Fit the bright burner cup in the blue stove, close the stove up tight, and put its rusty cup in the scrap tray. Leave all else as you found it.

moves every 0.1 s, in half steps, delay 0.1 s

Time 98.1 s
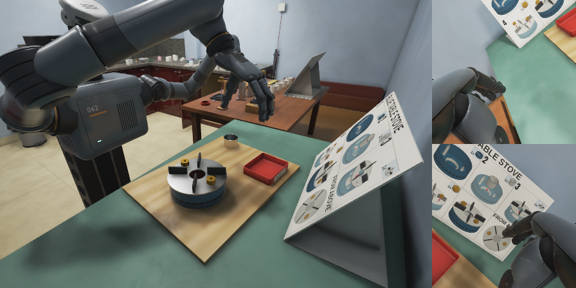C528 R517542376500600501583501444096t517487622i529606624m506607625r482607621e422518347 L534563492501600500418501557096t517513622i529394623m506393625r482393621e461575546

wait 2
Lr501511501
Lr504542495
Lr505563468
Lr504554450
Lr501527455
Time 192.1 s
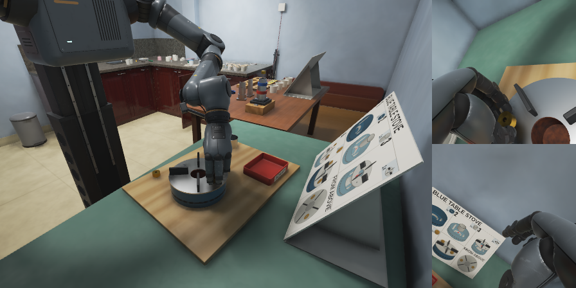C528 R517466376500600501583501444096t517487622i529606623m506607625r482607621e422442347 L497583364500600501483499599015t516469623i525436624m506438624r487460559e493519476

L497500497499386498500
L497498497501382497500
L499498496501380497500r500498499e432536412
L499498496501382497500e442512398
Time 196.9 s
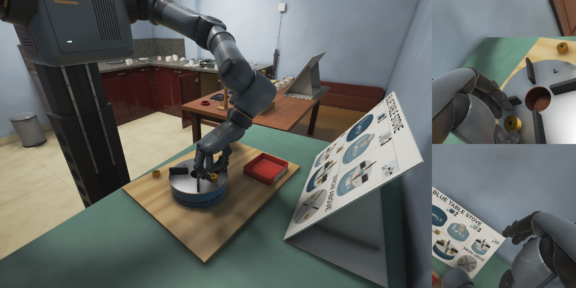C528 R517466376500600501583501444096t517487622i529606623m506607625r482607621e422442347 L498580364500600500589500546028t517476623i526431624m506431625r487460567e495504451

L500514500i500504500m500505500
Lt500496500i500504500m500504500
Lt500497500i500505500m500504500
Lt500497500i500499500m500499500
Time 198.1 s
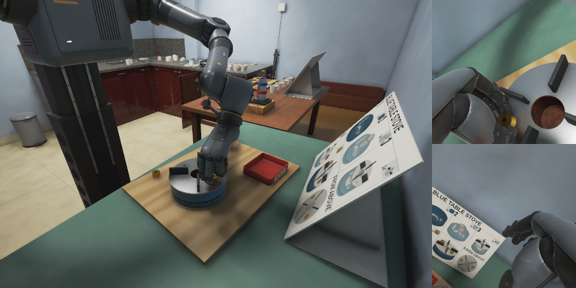C528 R517466376500600501583501444096t517487622i529606624m506607625r482607621e422442347 L497583364500600501533499594015t516469623i525436624m506438624r487460562e500505469

L498502501498422501500
L497500499499414498500
L497500499499406498500t503484495r500499497
L497500499499396498500
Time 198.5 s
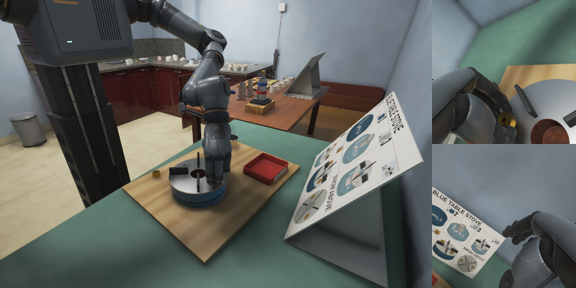C528 R517466376500600501583501444096t517487622i529606623m506607625r482607621e422442347 L497583364499600500472499596015t516469623i525436624m506438624r487459559e494518476

L497500499499388498500
L497500499501384496500
L497498497501380497500r500499499e434548422
L499498496501382497500
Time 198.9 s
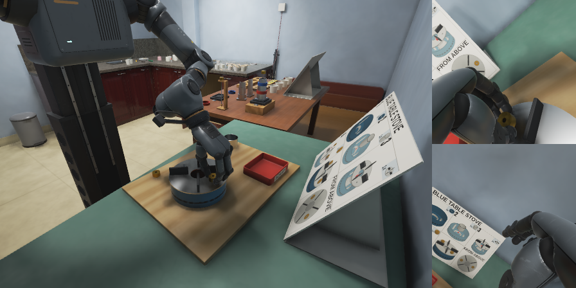C528 R517466376500600501583501444096t517487622i529606624m506607625r482607621e422442347 L497583364499600500415500553015t517469623i525436624m506438624r487459557e483530470

L499496498501382497500e439508396
L499496498501382497500
L499496498501384497500e438478386
L497496499504400499500e460460402
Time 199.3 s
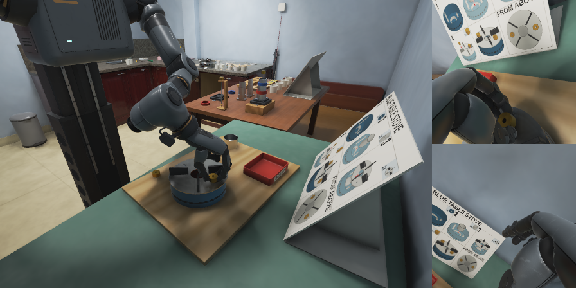C528 R517466376500600501583501444096t517487622i529606623m506607625r482607621e422442347 L497584364499600499405499470015t516469623i525437624m506439624r486458557e470533450

L497496499504424499500t503485495i499508498m500507497e486450426
L500494500502454499500t501493498i500504499m500503499e501460455
L500494500500480500500t500501500i500501500m500500499
Lt500501500i500499500m500499500
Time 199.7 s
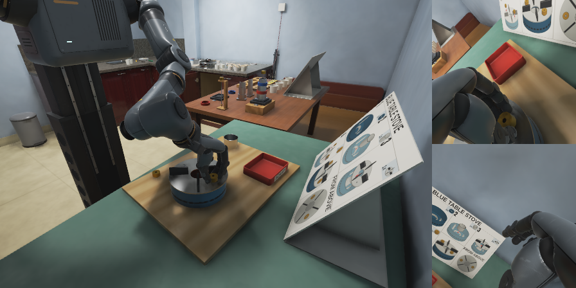C528 R517466376500600501583501444096t517487622i529606624m506607625r482607621e422442347 L498584364500600500430500429017t516470623i525436624m506438624r486458557e465525434

Lt500502500i500498500m500498500
Lt500502500i500498500m500498500
Lt500503500i500497500m500497500
hold
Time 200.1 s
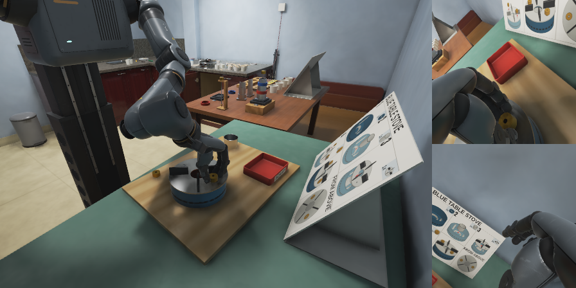C528 R517466376500600501583501444096t517487622i529606623m506607625r482607621e422442347 L497583364500600500430500429022t516473623i525433625m506435624r486458557e465525434

Li500499500
Lm500498500r500501504
Lt501501500m500498500r500502506
L498494501500518500500i500499500m500498500r500502508e525498516
L498484501500542500500
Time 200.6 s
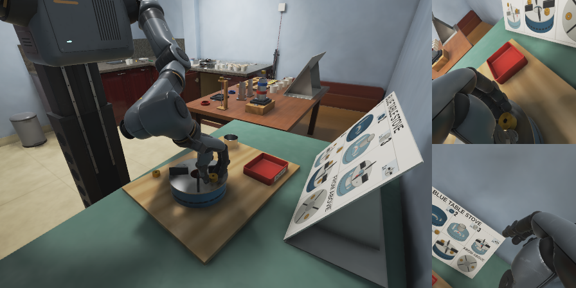C528 R517466376500600501583501444096t517487622i529606623m506607625r482607621e422442347 L497583364500600500430500429025t516474623i525432625m506433624r487459560e465525434

L501480502500572500500r500500504
L501482502500596500500e571504585
L499490504500612500500
L499498504501616502500r500500501
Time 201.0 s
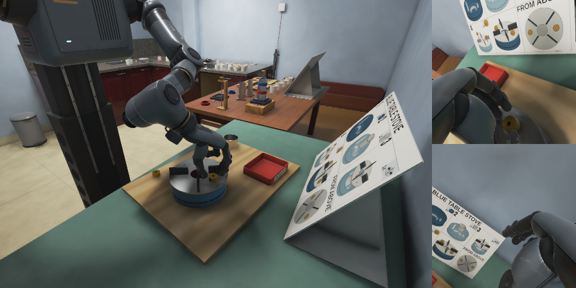C528 R517466376500600501583501444096t517487622i529606624m506607625r482607621e422442347 L497579363501600500402500481027t517475623i526431625m506431624r487460566e481525452

L499502503501616502500
L500500500501616502500
L500500500501616502500
L503500501499618503500e549438561
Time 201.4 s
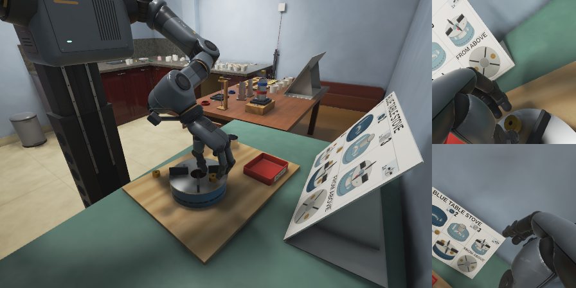C528 R517466376500600501583501444096t517487622i529606623m506607625r482607621e422442347 L497579364501600501422500562027t517475623i526431625m506431624r487460567e493518470

L503500501499610503500
L504496501499602503500
L504498499499592504500
L506496498499576503500
